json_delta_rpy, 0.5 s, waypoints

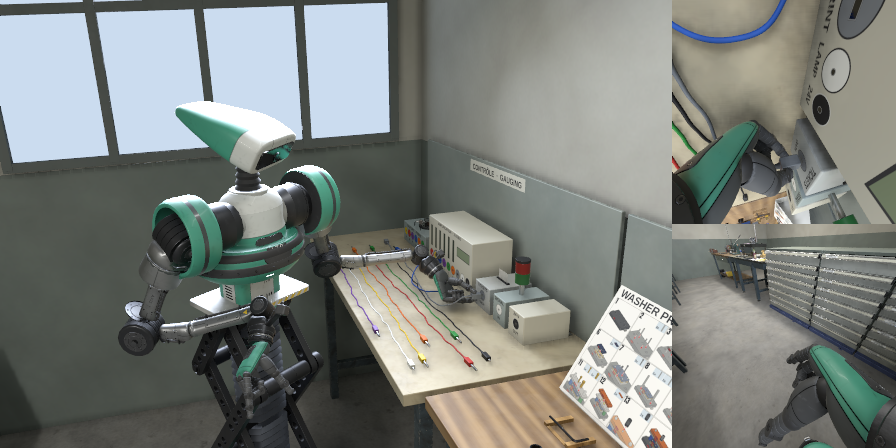R 277 -197 91, 60 0 -80, -1 -100 -1, 72, tips 15 -12 123, 15 106 124, 6 43 74, -10 40 66, -22 39 60. L 298 649 53, 99 11 0, 0 5 100, 3, tips 12 -36 124, 15 -62 126, 6 -45 63, -10 -43 56, -22 -42 51. Base. Camera 1170 -859 850, -67 68 -30, 72 69 -5

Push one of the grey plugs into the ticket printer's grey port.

{"right": {"position": {"x": 0.2, "y": 0.5, "z": 0.0}, "grip": 0.74, "thumb": {"thumb_x": -0.2, "thumb_y": 0.3, "thumb_z": 0.1}, "index": {"index_x": 0.2, "index_y": 0.1, "index_z": 0.5}, "middle": {"middle_x": 0.0, "middle_y": 0.0, "middle_z": -0.1}, "ring": {"ring_x": 0.0, "ring_y": 0.1, "ring_z": -0.1}, "little": {"little_x": 0.2, "little_y": 0.0, "little_z": -0.1}}, "left": {"position": {"x": 5.2, "y": 6.6, "z": 4.9}, "rotation": {"roll": -1.9, "pitch": -0.7, "yaw": 0.2}, "grip": 0.00, "thumb": {"thumb_x": 8.8, "thumb_y": -43.4, "thumb_z": -26.1}, "index": {"index_x": 9.9, "index_y": 44.7, "index_z": -28.9}, "middle": {"middle_x": 0.0, "middle_y": -0.1, "middle_z": 0.0}, "ring": {"ring_x": -0.1, "ring_y": -0.3, "ring_z": -0.2}, "little": {"little_x": 0.4, "little_y": 0.0, "little_z": 0.1}}, "base": {"forward": 0.1, "left": 0.1, "turn_left": 0.0}}
